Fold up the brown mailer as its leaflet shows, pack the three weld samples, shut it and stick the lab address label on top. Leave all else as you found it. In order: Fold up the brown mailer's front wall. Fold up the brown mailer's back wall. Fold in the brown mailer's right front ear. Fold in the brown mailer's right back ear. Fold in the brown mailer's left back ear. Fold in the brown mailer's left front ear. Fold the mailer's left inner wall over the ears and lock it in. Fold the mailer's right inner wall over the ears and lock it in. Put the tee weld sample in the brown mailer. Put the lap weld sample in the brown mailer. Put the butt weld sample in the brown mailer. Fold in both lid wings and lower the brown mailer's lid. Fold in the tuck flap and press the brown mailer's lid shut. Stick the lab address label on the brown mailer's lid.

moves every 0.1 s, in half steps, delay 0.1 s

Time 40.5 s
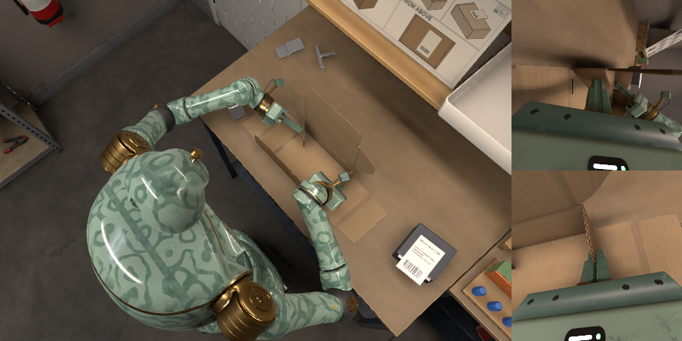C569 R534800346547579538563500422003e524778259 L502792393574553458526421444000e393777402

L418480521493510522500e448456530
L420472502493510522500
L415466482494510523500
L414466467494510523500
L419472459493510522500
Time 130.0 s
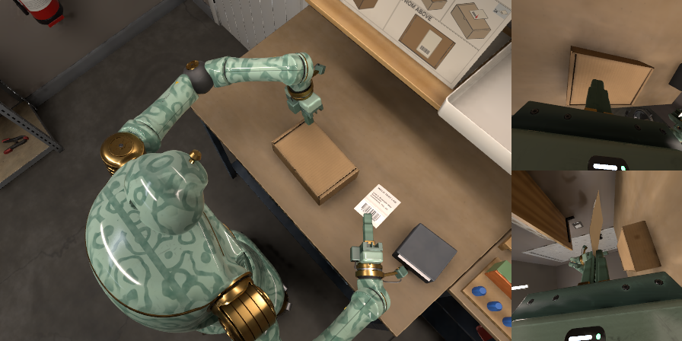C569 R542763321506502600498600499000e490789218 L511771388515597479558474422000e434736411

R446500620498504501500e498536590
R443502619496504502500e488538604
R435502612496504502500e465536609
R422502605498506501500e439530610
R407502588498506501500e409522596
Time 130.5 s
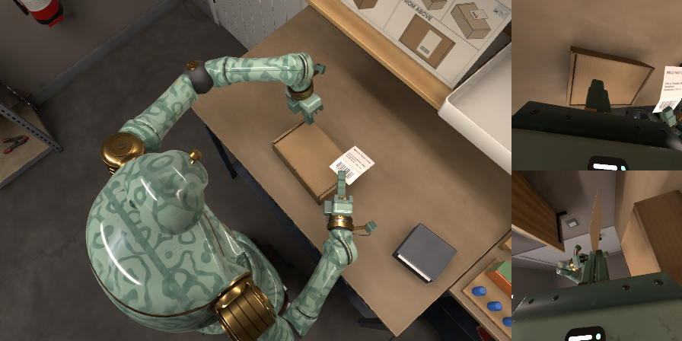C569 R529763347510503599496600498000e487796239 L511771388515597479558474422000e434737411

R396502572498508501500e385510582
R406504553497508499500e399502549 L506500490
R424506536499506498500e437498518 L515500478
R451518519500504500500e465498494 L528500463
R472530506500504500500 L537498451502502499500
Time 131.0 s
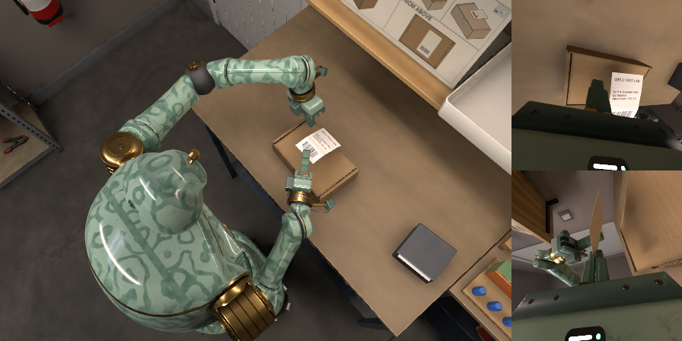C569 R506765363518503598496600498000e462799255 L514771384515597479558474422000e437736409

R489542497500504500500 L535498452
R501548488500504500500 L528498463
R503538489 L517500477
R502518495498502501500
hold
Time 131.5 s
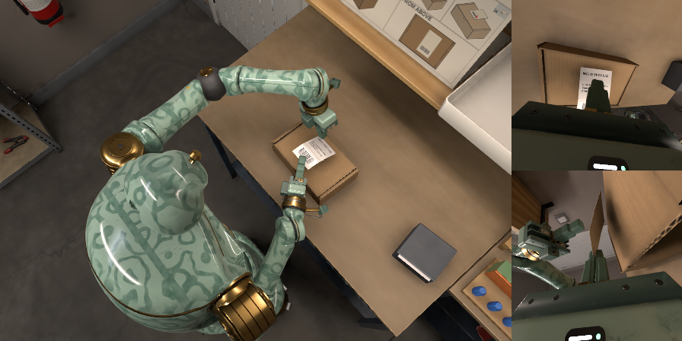C569 R505774361520503598496600498000e460798249 L520771376515597480557474422000e443735404

hold
hold
hold
R500498500
R502498499
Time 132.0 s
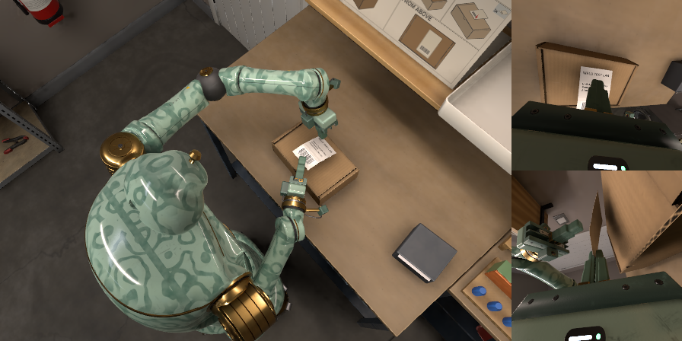C569 R505774361521504598495600497000e459798249 L520771376516597479557474422000e443736404

R502498499
hold
hold
R497508499497500504500
R497518499493500508500 L501502497
R498524501492500511500 L502514495
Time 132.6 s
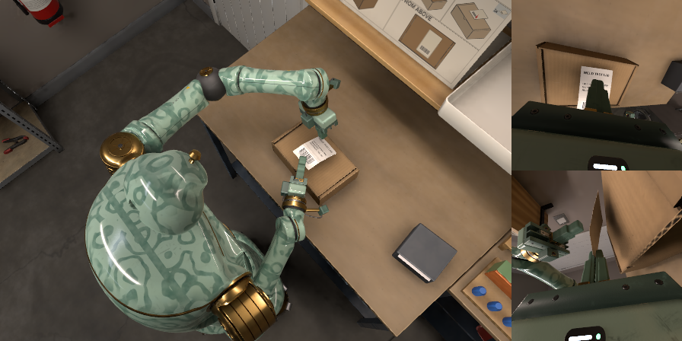C569 R506774361521505598495600496000e459798249 L520771376515597479557474422000e443736404

R498522501492500511500 L502530492e503526489
R498514501495500507500 L506546490
L507552487
L504544491
L502532495
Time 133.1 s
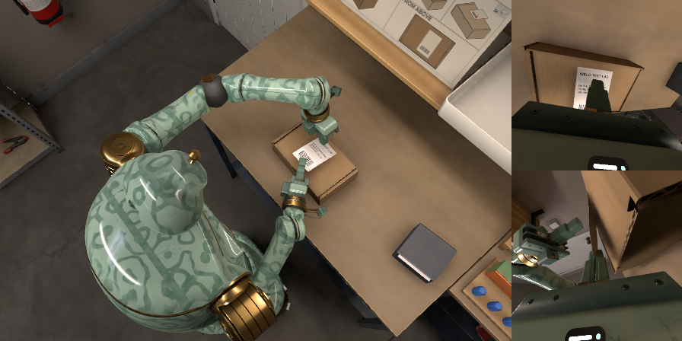C569 R505779362520511597487599491000e458798251 L521781374515597479557474422000e444743401

L500524496
L499518498
L500510500
L500504500
hold
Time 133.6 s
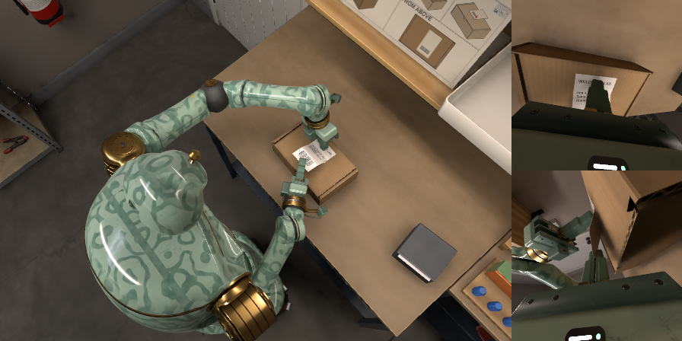C569 R505779362520511597488599491000e458798251 L521786373515597479557474422000e444745400

hold
L500504500
L500506500
hold
R499498498
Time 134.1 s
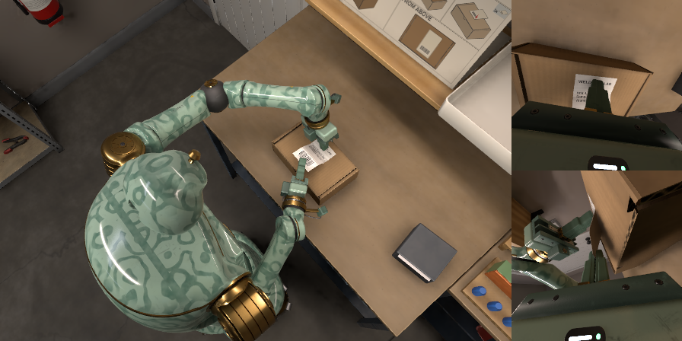C569 R505779362520511597488599491000e457798251 L521786373516597479557474422000e444745400

hold
hold
R499494498500500500512 L500506500
R500488496e515504494
R502488478502496499500e530504471
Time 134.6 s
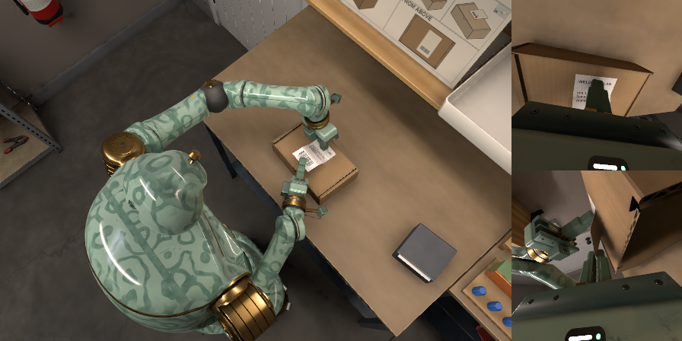C569 R505778361520512597487599491013e458798251 L521786373516597479557474422000e444746400

R506494460504490498500
R517496448506484499500
R527496445506478499500
R537494446506472499500e636470407
R542494448504468500500e653446409
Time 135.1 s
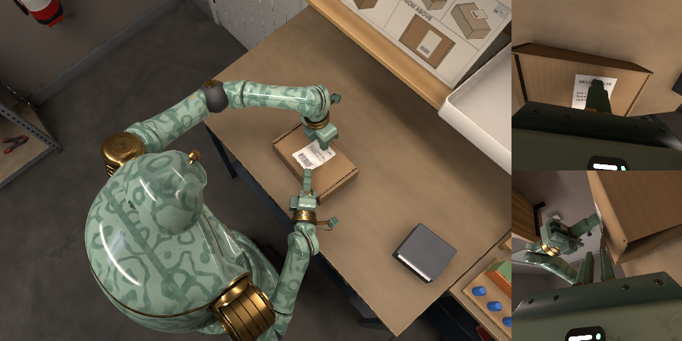C569 R510777349504507600490599493013e481795231 L521786373516597479557474422000e444746400

R548494449504466500500e649426418
R558492447504468503500e602438445
R562488446505468504500e544470481
R561482445505468504500e527486499 L500504500
R567478439505466504500e544476501 L500492500
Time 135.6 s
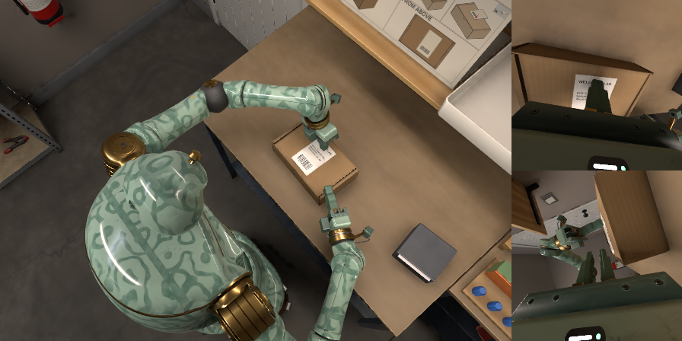C569 R523775337478505597491599493013e502784219 L521786373516597479557474422000e444746400

R573478438503468505500 L497480499
R565476447503472505500 L492476493
R543482461502480504538 L482482487
R521492480 L469492480
L462500475
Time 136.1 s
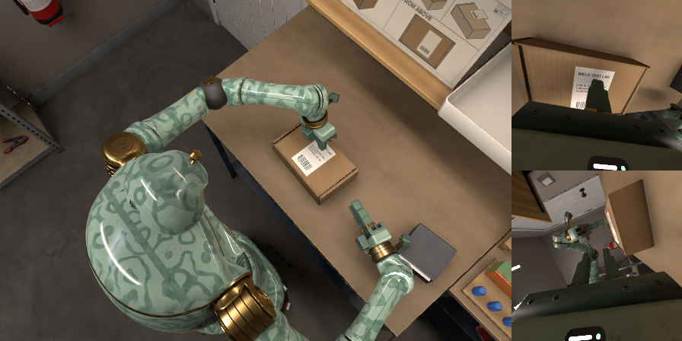C569 R538770323457502590489599492051e515776219 L518782371516597480557474422000e442744403

R497500499500498500500 L468508479
L481514485
L492522493
L496524497
L500516500
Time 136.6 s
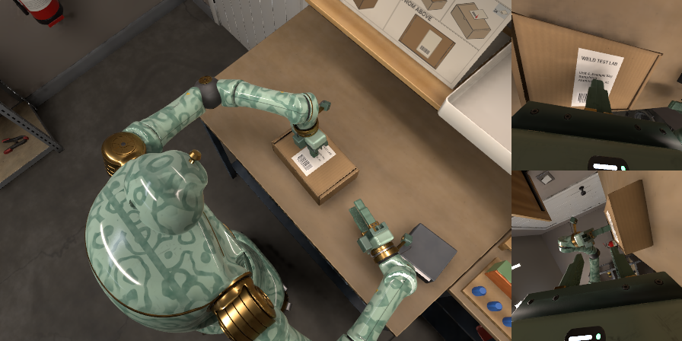C569 R538770323456502590489599492051e515776219 L514786368516597480557474422000e439746404

L500504500
L500492500
L497480499
L492476493
L482482487
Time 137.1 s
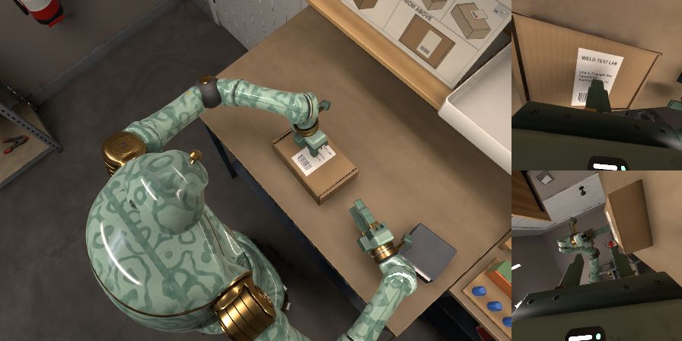C569 R538770323456502590489599492051e515776219 L513784367515597480557474422000e439746404

L470492478e488504507
L464498476
L471508479
L482516487
L492522493
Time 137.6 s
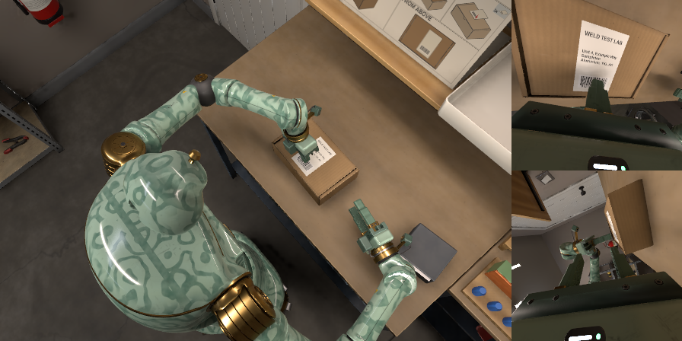C569 R538770323456502590489599492051e515776220 L506784362516597480557474422000e435747406

L496524497
hold
hold
hold
L500484500
L498462501
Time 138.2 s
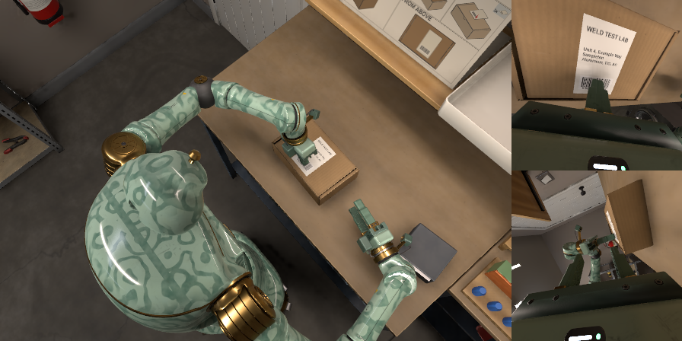C569 R538770323456502590489599492051e515776220 L506787362516597479557474422000e435748406

L495442507
L491440516498500501510
L483450532
L478462548500500500524e472480524
L467472570e456488528
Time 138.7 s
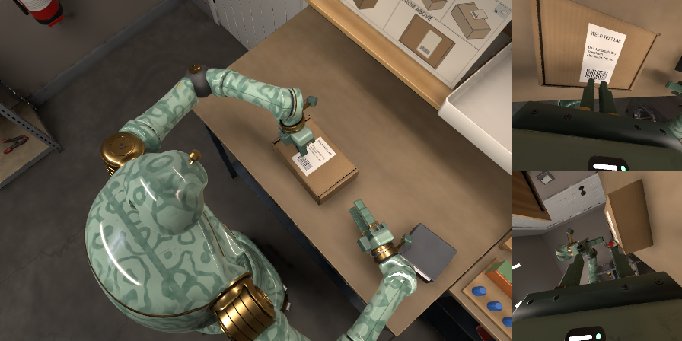C569 R538770323456502590489599492051e515776220 L504774367515597479557474422023e434740410

L459476588500502500515e443488533
L454478600e434486533
L451480603501500502514e435486530
L453480602
L456480596500500500507
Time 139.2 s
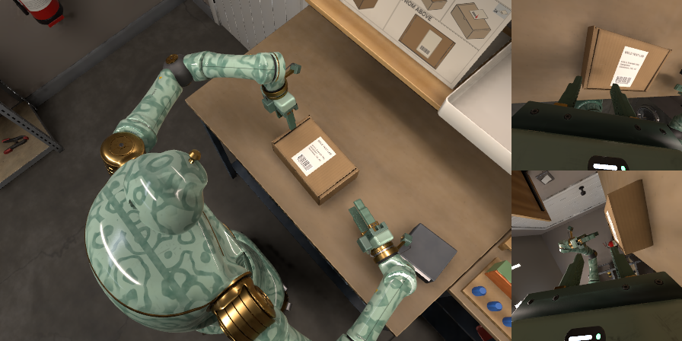C569 R538770323456502590489599492051e515776220 L493768391515597479556474422053e419737418

L463482579500500500500
L473488555
L486492528
hold
L500500500
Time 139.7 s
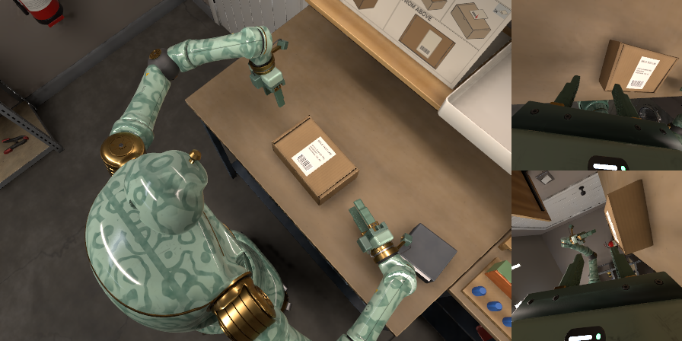C569 R538770323456502590489599492051e515776219 L486765406515597479556474422060e408733422

hold
hold
hold
hold
hold
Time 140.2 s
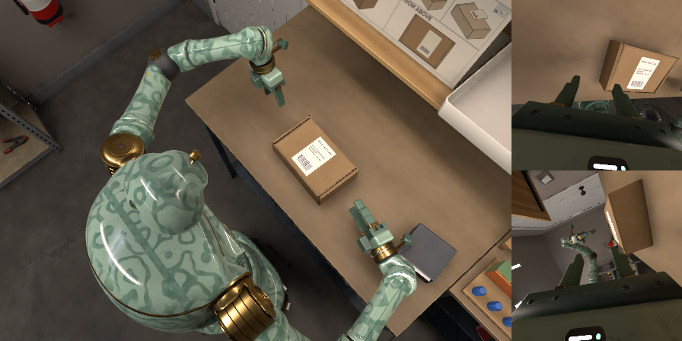C569 R538770323456502590489599492051e515776219 L486765406515597479556474422060e409733421

hold
hold
hold
hold
hold
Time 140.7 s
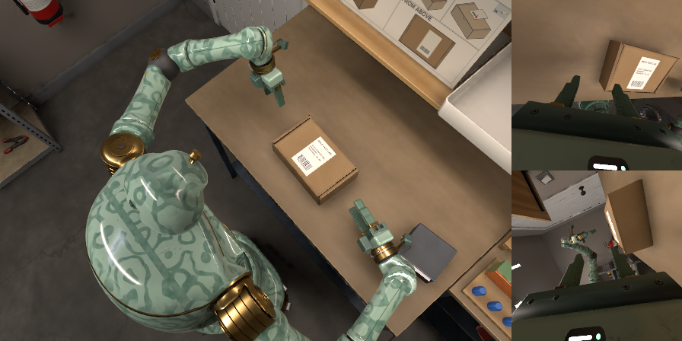C569 R538770323456502590489599492051e515776219 L486765406515597479556474422060e409733421

done
